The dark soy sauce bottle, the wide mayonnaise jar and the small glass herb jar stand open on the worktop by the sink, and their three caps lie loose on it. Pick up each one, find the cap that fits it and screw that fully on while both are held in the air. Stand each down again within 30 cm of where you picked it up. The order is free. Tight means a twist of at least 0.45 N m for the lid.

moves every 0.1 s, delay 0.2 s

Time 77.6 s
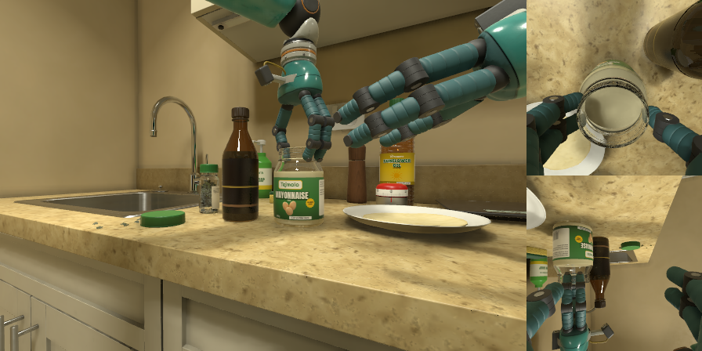C501 R530490316430539559436500424102t500440645i512559647m488559647e625470229 L517491357500600500448500586056t500537645i512464646m488464646e451429321

hold
L499488499
L499476495500498500500
L499466483500492500500
L496464469500485500500e487484489
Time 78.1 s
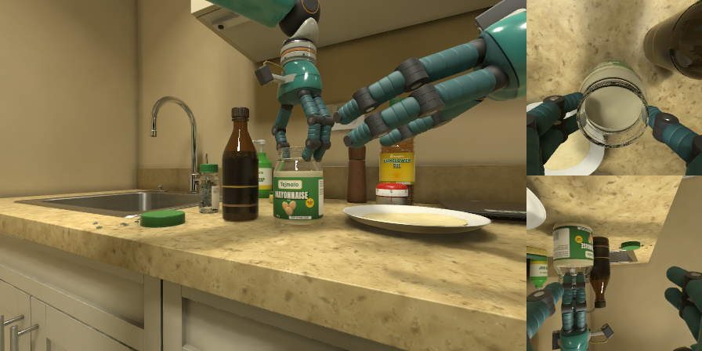C502 R530490316430539559436500424102t500440645i512559647m488559647e625470229 L516489357500600500448500585056t500537645i512464647m488464646e451427320

L494471458500480500500e479488491
L494480452499477500500e478494495
L501485450499475500500e487494495
L511488450500476500500e499489491
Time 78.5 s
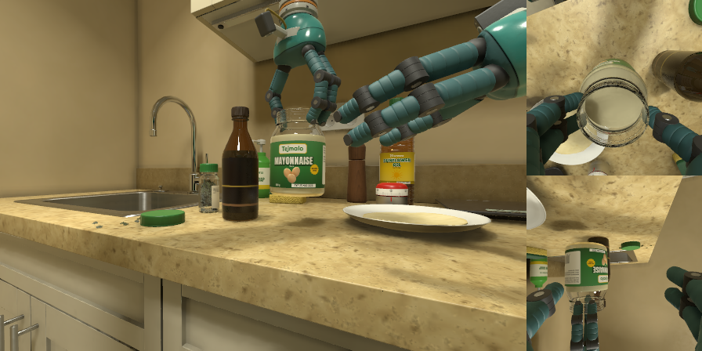C502 R530489316430539559436500424102t500440645i512559647m488559647e625470229 L514477342500600500429500570056t500537645i512464647m488464646e443422316

L524492455500478500500e515485488
L532495464499481500500e527486489
L530497473499489500500e527490491
L523497482
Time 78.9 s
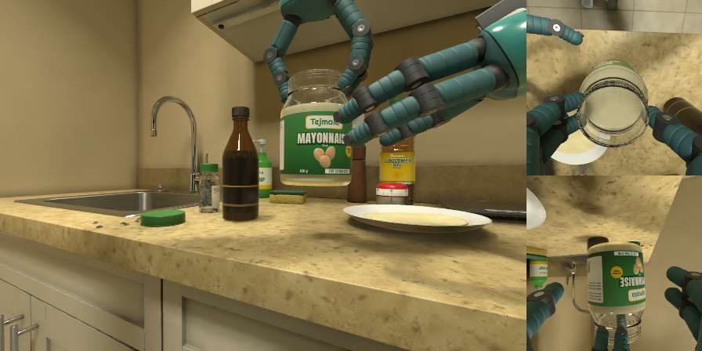C501 R530489316430539559436500424102t500440645i512559647m488559647e625470229 L520474322500600501409500542056t500537645i512464647m488464647e448417312

L512498491500499500500
hold
hold
L499497500
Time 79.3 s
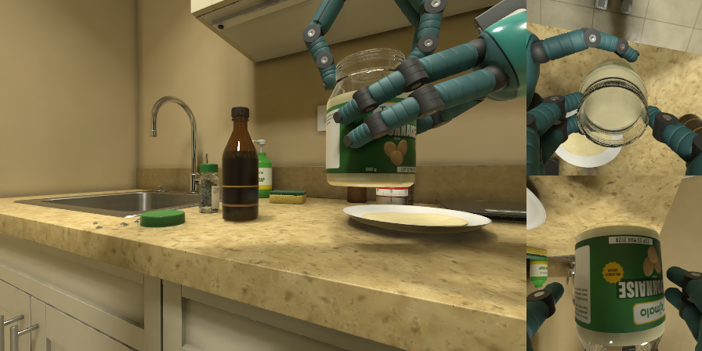C502 R530490316430539559436500424102t500440645i512559647m488559647e625470229 L529474315499600500407499536056t500537645i512464647m488464647e454416310

hold
hold
hold
hold
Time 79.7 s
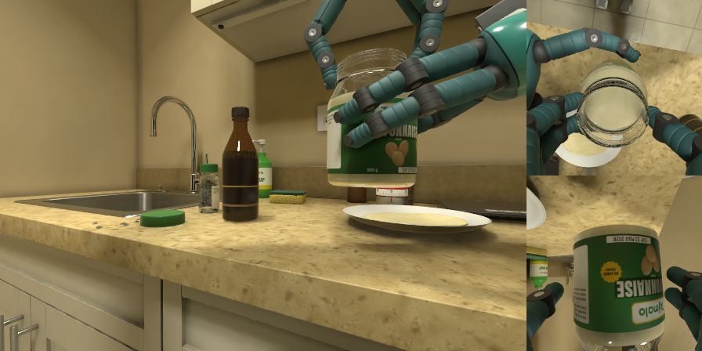C502 R530490316430539559436500424102t500440645i512559647m488559647e625470229 L528473315500600500407500536056t500537645i512464647m488464647e454416310

hold
R499500499t500507500i500495500m500495500
R497500499
R497500499i500495500m500495500
R497500499t500501500i500495500m500495500
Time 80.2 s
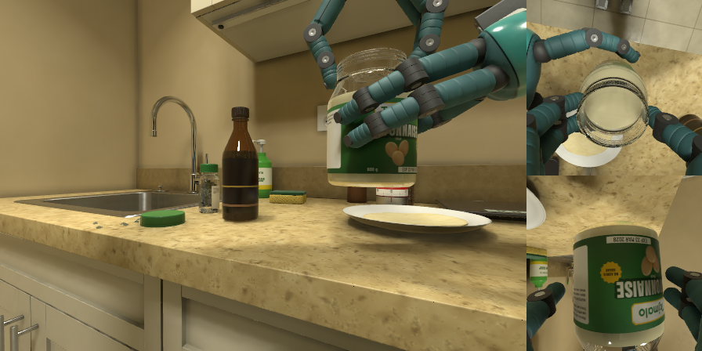C502 R530490316430539559436500424096t500444645i512557647m488557647e625470229 L528473315500600500407500536056t500537645i512464647m488464647e454416310

Ri500495500m500495500 L500497499
Rt500501500i500495500m500495500
Rt500503500i500495500m500495500
Rt500503500i500495500m500495500
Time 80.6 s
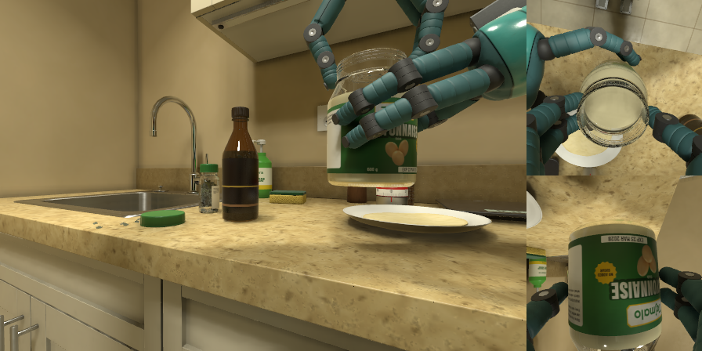C502 R529490316430539559436500424087t500446645i512551647m488550647e625470230 L528473315500600500407500536056t500537645i512464647m488464647e454416310

Rt500504500i500495500m500495500
Ri500495500m500499500
Rt500504500i500495500m500501500
Rt500504500i500496500m500496500
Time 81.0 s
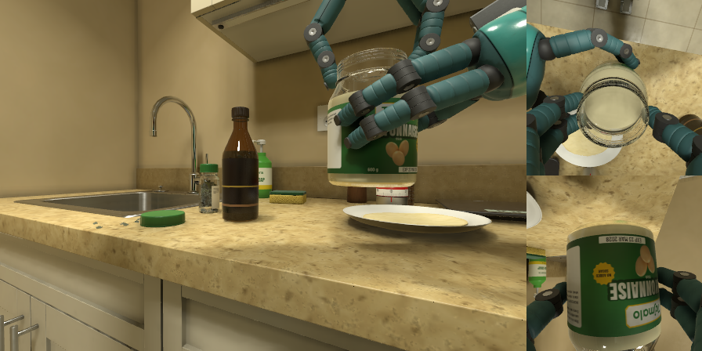C502 R528490316430539559436500424079t500450645i512546647m488547647e625470230 L529473315500600500407500536056t500537645i512464647m488464647e454416310

Rt500516499i500487499m500486499
Rt500527497i500478498m500477498
Rt500531495i500475496m500476497
Rt500532494i500473496m500474496
L499500500t500478494i500520496m500520496
Lt500492499i500507499m500507499
L500497500t500501500i500499500m500499500
L500491499500499500500t500502500i500498500m500498500
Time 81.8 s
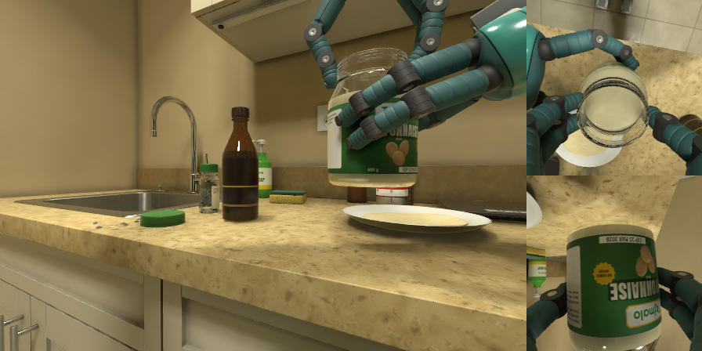C502 R529490316430539559436500423075t500453645i512544647m488545646e624470230 L528474315500600500407500536056t500537645i512464647m488464647e454416310

L500485498500498500500t500503500i500497500m500497500
R500497499 L500484498500497500500t500503500i500496500m500496500
L501486499500497500500t500511500i500489500m500488500
L501492499m500490500
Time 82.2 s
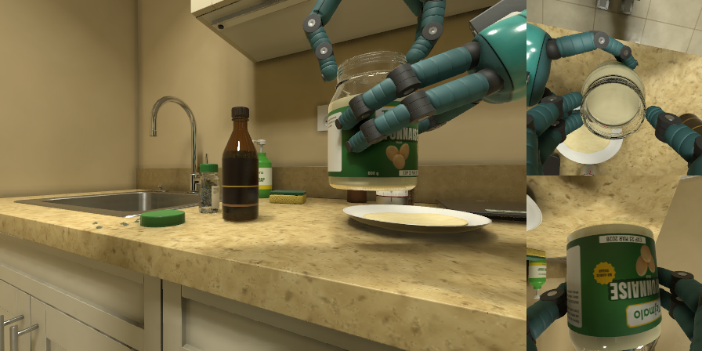C502 R529491316430540559436500424074t500453645i512544647m488545646e624470230 L528470315500600500406500535062t500540645i512461647m488461647e454415309

Lt500507500
hold
L499500500
hold
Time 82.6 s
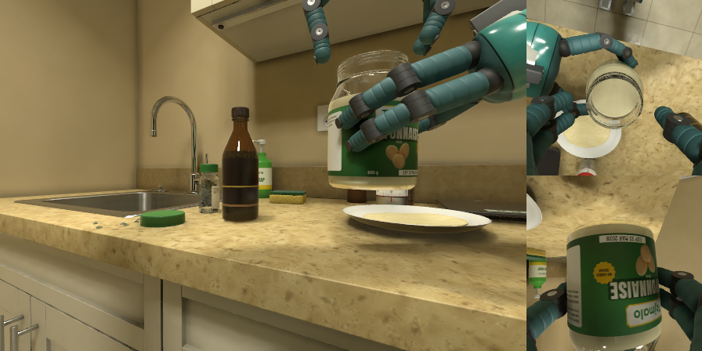C502 R529490316430539559436500424074t500453645i512544647m488545646e625470230 L529466315500600500405500532083t500550646i512451647m488451647e454414308

hold
L493493503t500503500i500497500m500497500
L485487508
L472488515
L462493521
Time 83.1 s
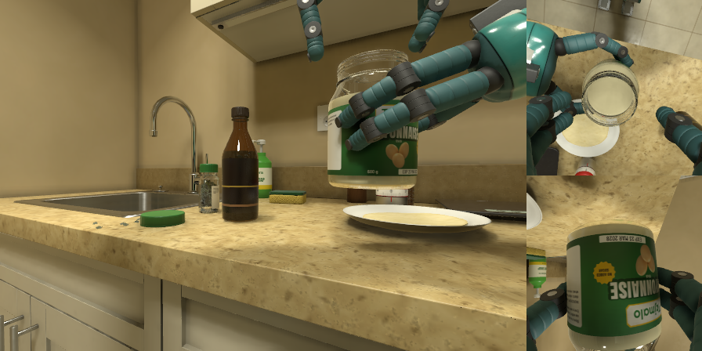C502 R529490316430539559436500424074t500453645i512544647m488545646e624470230 L526464317500600500405500532087t500552646i512449647m488449647e451414308

L457500524
L455506525e462517511
L456512525
L457518525
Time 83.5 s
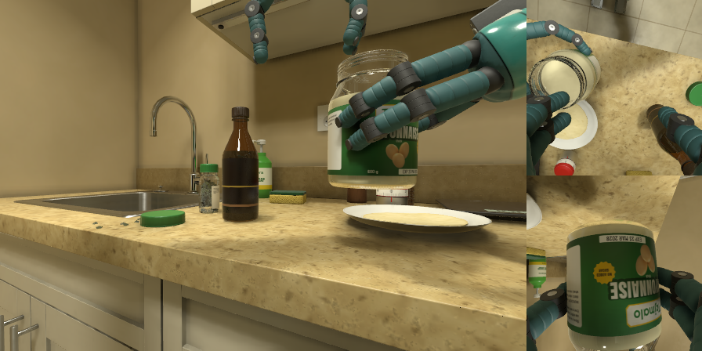C502 R529490316430539559436500424074t500453645i512544647m488545646e625470230 L508463327501600500405500533088t500553646i512448647m488448647e436418312

L460522523
L462526522
L463528521
L463529521
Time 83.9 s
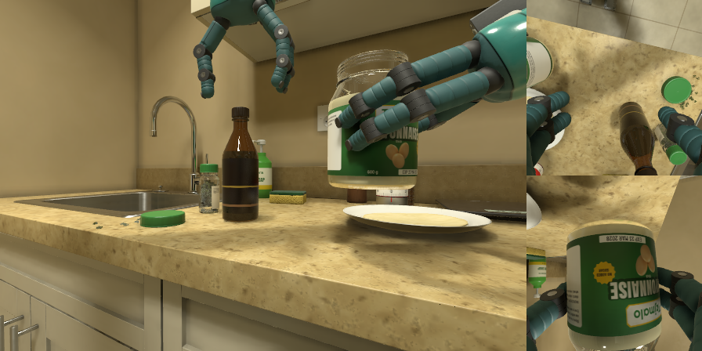C502 R529490316430539559436500424074t500453645i512544647m488545646e625470230 L490473338501600500405500532088t500553646i512448647m488448647e420427314

L463529521
L463530521
L464532521e478516495
L467534519
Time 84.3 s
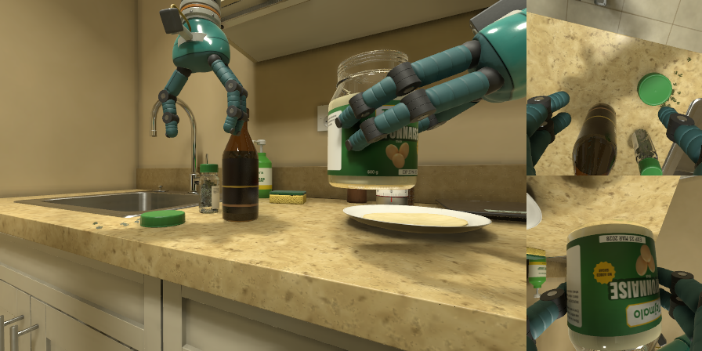C502 R529490316430539559436500424074t500453645i512544647m488545646e625470230 L474486348501600500405500532088t500553646i512448647m488448647e408436314

L471536516
L475539513
L484534509
L493526504
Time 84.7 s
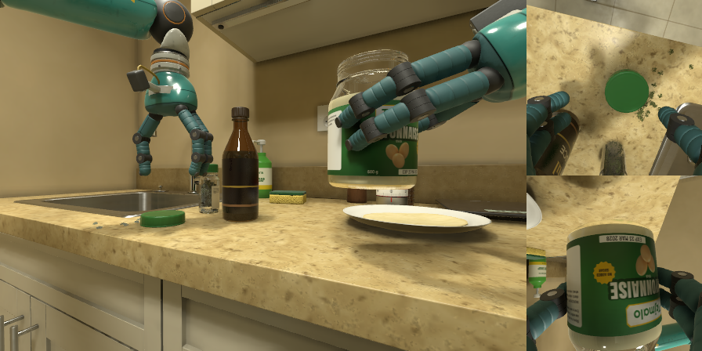C502 R529490316430539559436500424074t500453645i512544647m488545646e625470230 L461502356500600500405500532088t500553646i512448647m488448647e400443312

L498514501
hold
hold
L500499499
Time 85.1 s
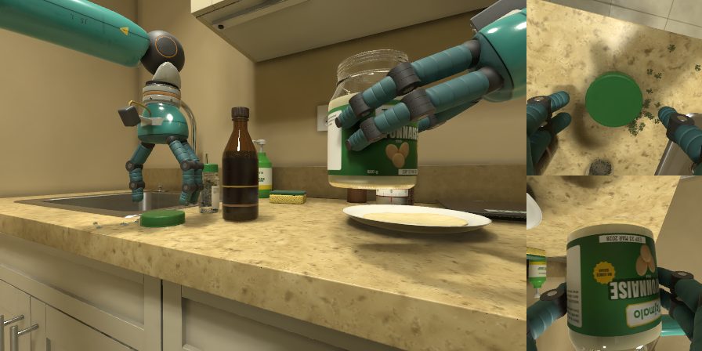C502 R529490316430539559436500424074t500453645i512544647m488545646e625470230 L459509357500600500405500532088t500553646i512448647m488448647e399445312

L500501499t500494500i500504500m500504500
L500509500t500493500m500505500
L501517501i500504500
L501519501t500498500i500504500m500505500
L500516500i500505500m500505500
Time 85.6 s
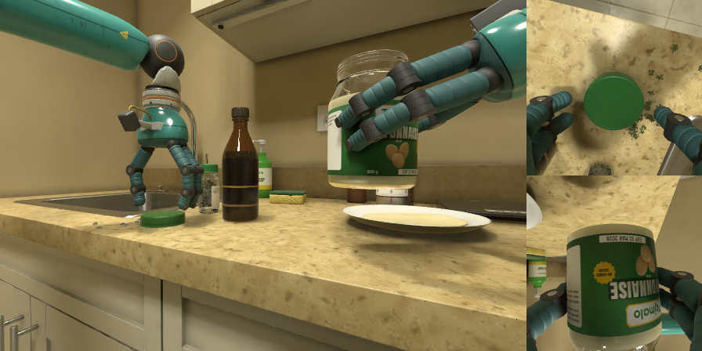C502 R529490316430539559436500424074t500453645i512544647m488545646e625470230 L460513357500600500405500532078t500547646i512451647m488452647e400446313

L500509499t500499500m500505500
L500502499500500500500t500498500i500505500m500505500
Lt500497500i500505500m500505500
Lt500497500i500505500m500505500
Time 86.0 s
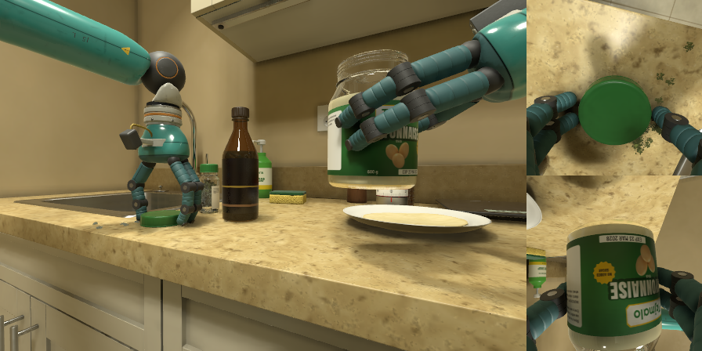C502 R529490316430539559436500424074t500453645i512544647m488545646e625470230 L460517357501600500405500532074t500547646i512455647m488457647e400447313

Lt500496500i500505500m500505500
Lt500495500i500505500m500505500
Lt500501500i500505500m500501500
Lt500495500m500504500
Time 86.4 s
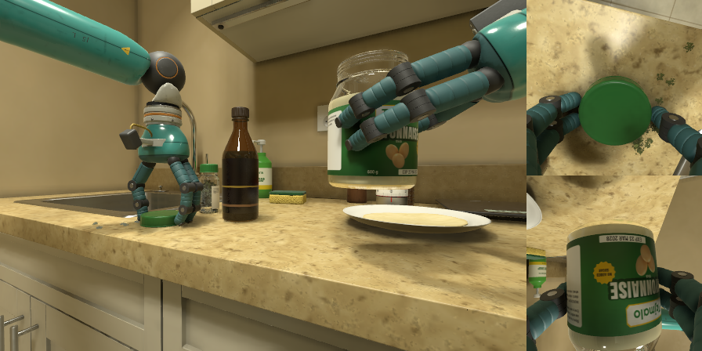C502 R529490316430539559436500424074t500453645i512544647m488545646e624470230 L460517357501600500405500532067t500544646i512460647m488460647e400447313

Lt500483497i500513498m500513498
Lt500471494i500521496m500522496
Lt500468492i500524495m500525495
Lt500468492i500525495m500525495
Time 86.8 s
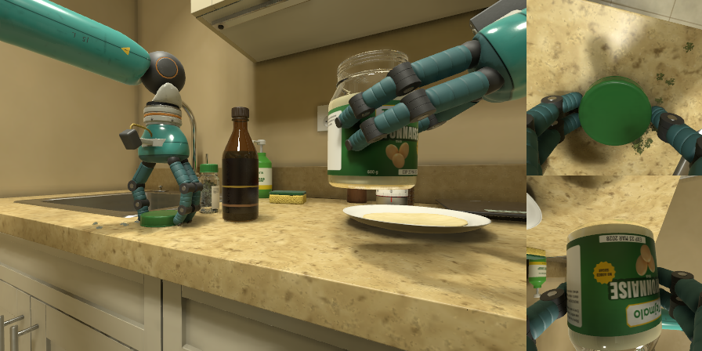C502 R529490316430539559436500424074t500453645i512544647m488545646e624470230 L460517357500600500405500532064t500542645i512462647m488461646e400447313

hold
hold
Lm500526495
L500501500
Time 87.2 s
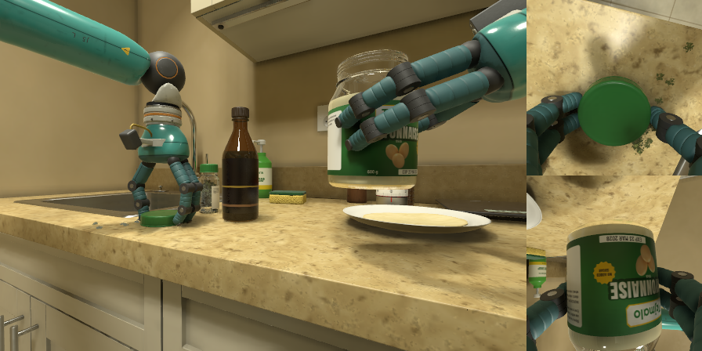C502 R529490316430539559436500424074t500453645i512544647m488545646e624470230 L460517357500600500405500532063t500541645i512462647m488461646e400447313

hold
hold
hold
hold
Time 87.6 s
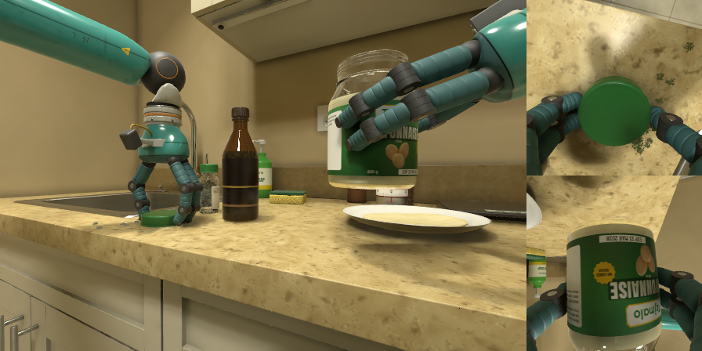C502 R529490316430539559436500424074t500453645i512544647m488545646e625470230 L460517357501600500405500532063t500541645i512462647m488461646e400447313

hold
hold
hold
hold
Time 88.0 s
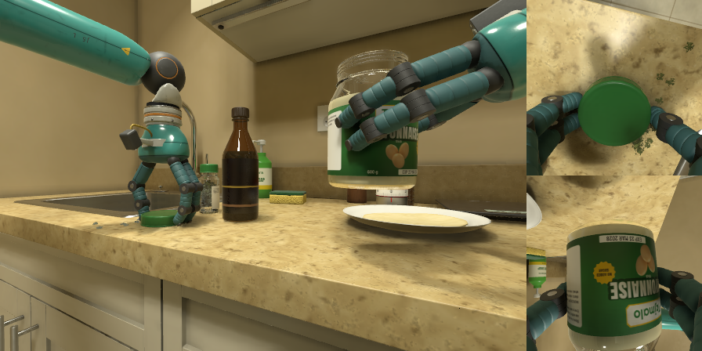C502 R529490316430539559436500424074t500453645i512544647m488545646e625470230 L460517357501600500405501532063t500541645i512462647m488461646e400447313

L501489500
L503475498e503491498
L512463493
L521457487
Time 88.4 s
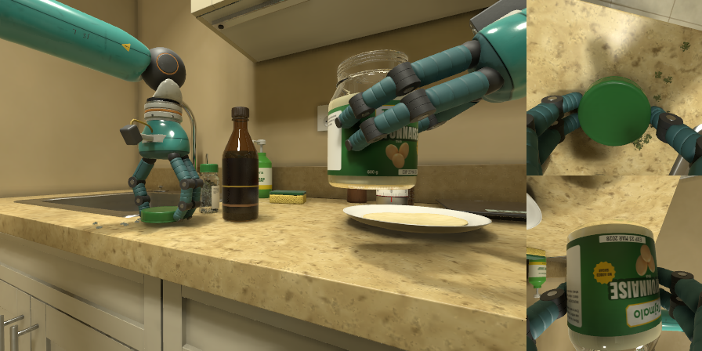C502 R529490316430539559436500424074t500453645i512544647m488545646e625470229 L460514357500600500405500532063t500541645i512462647m488461646e400446313

L528458482
L532461480
L535464478
L536466477
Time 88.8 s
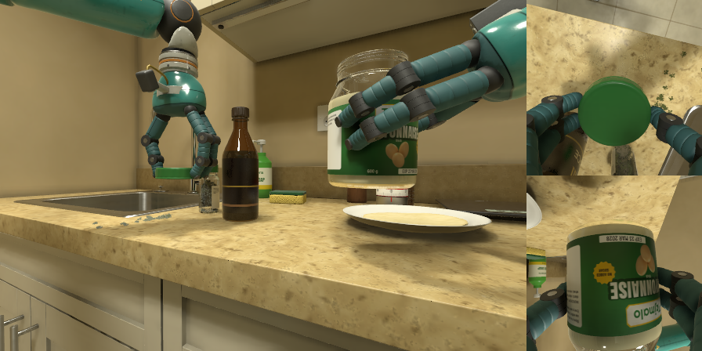C502 R529490316430539559436500424074t500453645i512544647m488545646e625470230 L471494350500600500405500532063t500541645i512462647m488461646e406439313

L536466476e527477502
L536466477e529476500
L536467477e530478499
L537468476e532479498
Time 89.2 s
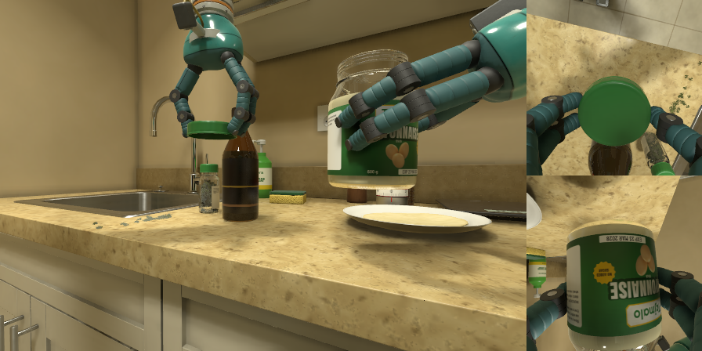C502 R528490316430539559436500424074t500453645i512544647m488545646e624470230 L487479339500600500405500532063t500541645i512462647m488461646e417429314

L539469475
L540473474
L541479473
L543485472500499500500
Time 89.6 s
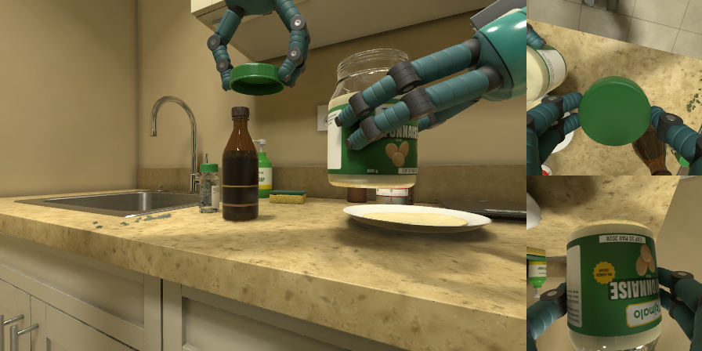C502 R529490316430539559436500424074t500453645i512544647m488545646e625470230 L504466328500600500405500532063t500541645i512462647m488461646e432420313

L543494472
L542501474e536490492
L532507482
L522510490
